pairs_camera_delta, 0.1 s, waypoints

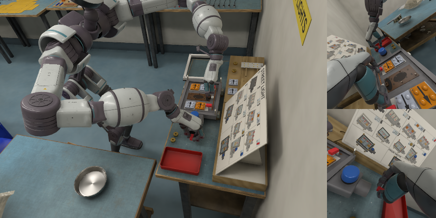R 134 126 1111, 11 70 71, 93 18 -32, 8, tips 22 44 153, 33 72 155, 9 72 154. L 247 -96 1263, 12 71 70, 26 -70 66, 29, tips 24 -23 134, 25 -92 135, 8 -54 93. Base. Camera 1769, -12 -69 -71

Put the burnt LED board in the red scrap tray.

R: position x=+1 y=-1 z=+0 rotation rx=+0.4 ry=+0.0 rz=-0.1 grip=-8 thumb thumb_x=+4 thumb_y=+26 thumb_z=-10 index index_x=-2 index_y=-16 index_z=-6 middle middle_x=-1 middle_y=-11 middle_z=-5 | L: position x=+3 y=+16 z=+17 rotation rx=+0.3 ry=-0.1 rz=+0.0 thumb thumb_x=+0 thumb_y=+0 thumb_z=+0 index index_x=+0 index_y=+0 index_z=+0 middle middle_x=+0 middle_y=+0 middle_z=+0 | base forward=+0 left=+0 turn_left=+0.0
